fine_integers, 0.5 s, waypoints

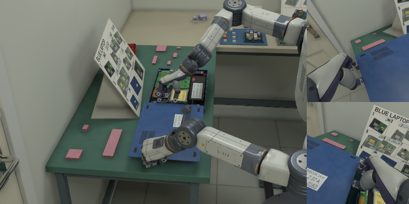R 617 -16 61, 9 34 -94, 100 1 9, 17, tips 15 24 125, 15 69 126, 6 43 74, -10 40 66, -22 39 60. L 611 337 61, 8 -34 -94, -100 -2 -8, 17, tips 14 -25 124, 15 -69 126, 6 -43 74, -10 -40 66, -21 -39 59. Base. Camera 424 1387 929, 15 -84 -52, -99 -15 -4
61655,-1645,6051,-20459,-20940,-4576,1661,1456,2443,12462,1499,6890,12610,629,4318,7368,-1000,4002,6593,-2169,3929,5953,61109,33678,6122,20769,-20603,4482,1656,1444,-2467,12418,1498,-6917,12600,641,-4329,7385,-978,-3999,6628,-2121,-3925,5920,0,0,0

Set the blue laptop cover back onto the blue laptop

61565,-14410,6786,-20363,-20955,-4629,1624,1945,2512,12462,1500,6790,12510,577,4325,7375,-1006,4002,6601,-2089,3945,5903,61166,20237,6832,20671,-20643,4507,1589,1818,-2547,12419,1598,-6817,12500,626,-4339,7317,-981,-4003,6644,-2151,-3925,5882,-1,-3,-1
